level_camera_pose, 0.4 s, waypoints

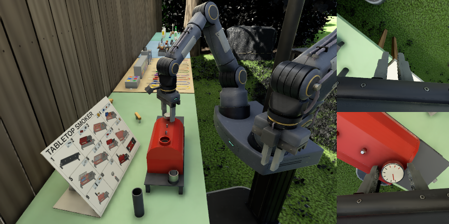R -5 466 811, 0 100 0, -57 0 82, 51. L 257 377 412, 0 100 0, 55 0 -84, 16. Base. Camera 675, 0 48 88, 100 1 0
R499616453500600500443500582051 L564594353500600500555500416016 B500500500

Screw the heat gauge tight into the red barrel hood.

R499616453501600500443500582035
